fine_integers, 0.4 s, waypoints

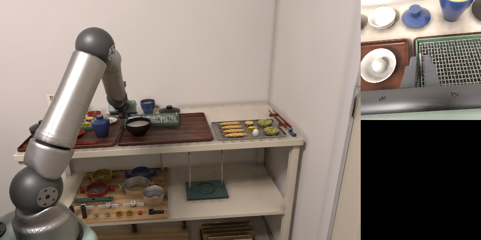R 575 376 877, 54 57 -61, 73 -69 0, 10. Base. Camera -138 -672 1333, 66 65 -37, 69 -72 -4
57485,37631,87677,-23401,-10089,-11439,978,0,0,0

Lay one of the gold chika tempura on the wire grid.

60923,32613,90677,-25265,-7313,-11712,989,-3,-4,12
